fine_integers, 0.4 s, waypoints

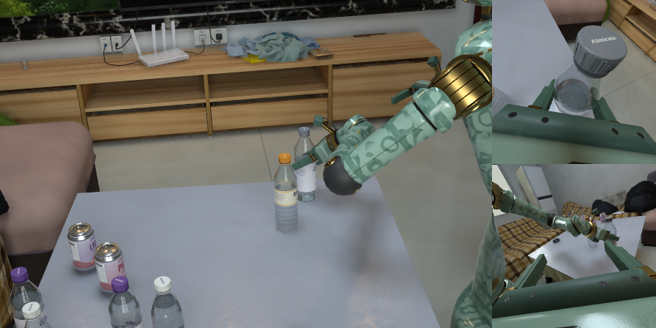R 466 -110 268, 14 99 -6, 99 -14 -7, 110. L 674 145 132, 79 15 -59, 18 -98 -1, 60. Camera -310 1484 991, 59 -66 -46, -76 -65 -5
46640,-10971,26815,-13912,-11292,-12301,11000,67369,14524,13231,-27081,-2365,-13765,6034

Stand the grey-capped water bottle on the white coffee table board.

46665,-11049,26899,-13935,-11347,-12341,10400,67362,14530,13231,-27068,-2366,-13786,10032
